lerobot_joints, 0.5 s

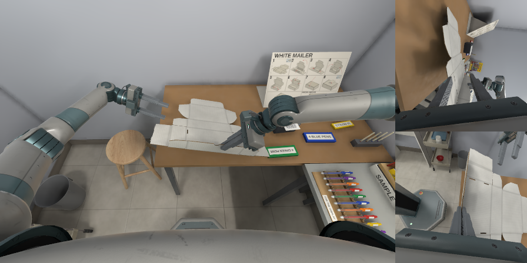R joints 81 52 -109 130 71 -43 -7, 443 -111 960, 4 52 -85, 100 -5 1, 2. L joints 49 35 -56 60 132 -80 13, 635 146 954, -18 -94 -30, 30 -34 89, 54. Torso joints 824. Base. Head -1 56. Camera 127 0 1537, 56 -1 -83, -1 -100 0
{"right_j1.pos": 81.5, "right_j2.pos": 52.1, "right_j3.pos": -109.1, "right_j4.pos": 130.0, "right_j5.pos": 71.5, "right_j6.pos": -42.7, "right_j7.pos": -7.1, "right_grip.pos": 2, "left_j1.pos": 48.7, "left_j2.pos": 34.9, "left_j3.pos": -56.0, "left_j4.pos": 60.3, "left_j5.pos": 131.7, "left_j6.pos": -80.3, "left_j7.pos": 13.2, "left_grip.pos": 42, "t1.pos": 824.1, "forward.pos": 0.0, "left.pos": 0.0, "turn_left.pos": 0.0, "pan.pos": -0.8, "tilt.pos": 55.8}

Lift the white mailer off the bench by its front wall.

{"right_j1.pos": 83.2, "right_j2.pos": 54.3, "right_j3.pos": -108.0, "right_j4.pos": 132.3, "right_j5.pos": 76.2, "right_j6.pos": -42.7, "right_j7.pos": -7.9, "right_grip.pos": 0, "left_j1.pos": 44.0, "left_j2.pos": 31.6, "left_j3.pos": -52.2, "left_j4.pos": 50.6, "left_j5.pos": 136.2, "left_j6.pos": -84.7, "left_j7.pos": 3.8, "left_grip.pos": 42, "t1.pos": 824.1, "forward.pos": -0.1, "left.pos": -0.2, "turn_left.pos": 0.0, "pan.pos": -0.8, "tilt.pos": 55.8}
